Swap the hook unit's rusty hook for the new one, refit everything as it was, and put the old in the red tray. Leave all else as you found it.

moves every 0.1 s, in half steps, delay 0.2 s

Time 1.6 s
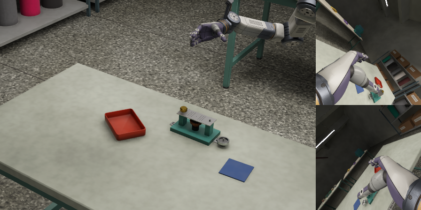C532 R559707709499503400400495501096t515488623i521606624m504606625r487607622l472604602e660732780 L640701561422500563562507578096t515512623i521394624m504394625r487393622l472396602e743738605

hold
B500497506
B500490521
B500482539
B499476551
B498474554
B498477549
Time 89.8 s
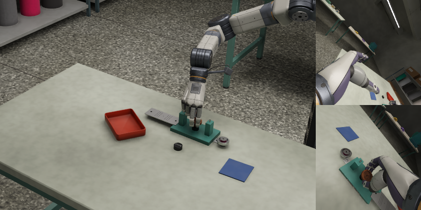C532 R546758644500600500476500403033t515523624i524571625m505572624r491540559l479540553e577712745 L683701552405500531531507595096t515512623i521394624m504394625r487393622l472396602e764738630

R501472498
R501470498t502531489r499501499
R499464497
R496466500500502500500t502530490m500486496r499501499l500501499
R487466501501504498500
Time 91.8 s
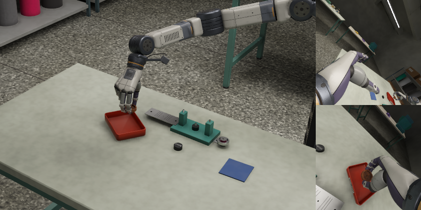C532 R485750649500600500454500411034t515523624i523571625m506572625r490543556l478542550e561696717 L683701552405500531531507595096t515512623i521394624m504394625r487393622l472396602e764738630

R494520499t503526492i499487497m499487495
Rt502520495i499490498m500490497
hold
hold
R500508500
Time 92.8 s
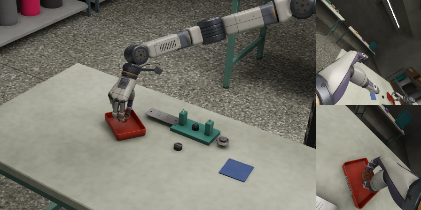C532 R482760649500600500451500413034t515523624i524571625m506572625r490543556l478542550e562701710 L683701552405500531531507595096t515512623i521394624m504394625r487393622l472396602e764738630

R500522500
R500518500t501517496i499493498m500492497
Rt500506499i500497499m500497499
Rt500499500i500501500m500501500
R500504500t500497500i500503500m500503500
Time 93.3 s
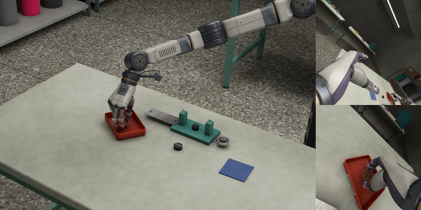C532 R482765649500600500451500413035t515522624i524572625m506573625r490543556l478542550e563703708 L683701552405500531531507595096t515512623i521394624m504394625r487393622l472396602e764738630

Rt500495500i500505500m500505500
Rt501494500i500506500m500506500r500499502l500498504
Ri500504500m500503500r500498506l500499503
Rt500498500i500501500r500499504l501498506
Rr500499503l501499503
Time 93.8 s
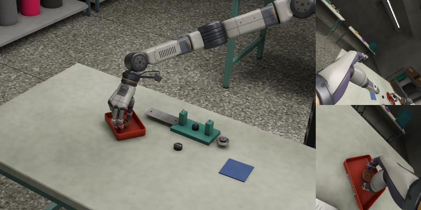C532 R482765649500600500451500413048t515516624i524578625m506579625r490542558l478540553e563703707 L683701552405500531531507595096t515512623i521394624m504394625r487393622l472396602e764738630

Rt500501500r500498504l501498503
Rl501499503
hold
Rr500500502
Rr500501501
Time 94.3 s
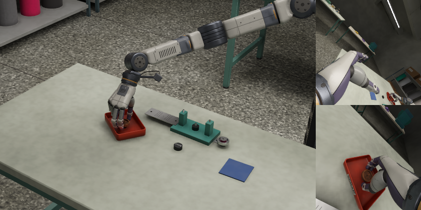C532 R482765649500600500451500413047t515516624i524578625m506579625r490539565l479538559e563703707 L683701552405500531531507595096t515512623i521394624m504394625r487393622l472396602e764738630

R500492500r500501501l500501501
R500480500r500501501
R502460501500498500500t500497500i500502500m500502500
R504440500
R517424496500496500500t500498500
R541418491500492500500
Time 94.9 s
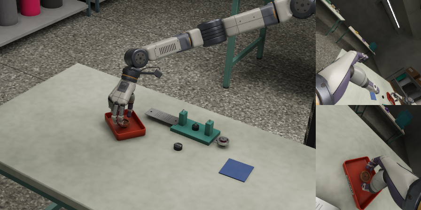C532 R482758649500600500452500412050t515514624i524579625m506580625r490540566l479539560e562700711 L683701552405500531531507595096t515512623i521394624m504394625r487393622l472396602e764738630

R566430483500490500500
R585454475500492500500e507482566
R592476472500492500500e515510552
R598492474501494498500e518524545
R603498472501494498500e518524538
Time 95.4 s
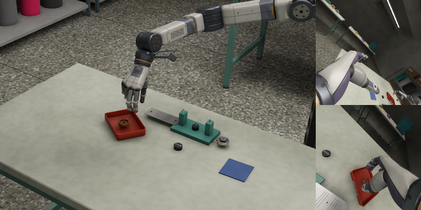C532 R501743643499600500458500409051t515514624i524580625m506580625r490540566l479539560e562694727 L683701552405500531531507595096t515512623i521394624m504394625r487393622l472396602e764738630

R606502471499492497500e517522531
R607500469498492499500e516520524
R608502470500492500500
R607500469500494500500
R607500469501494498500
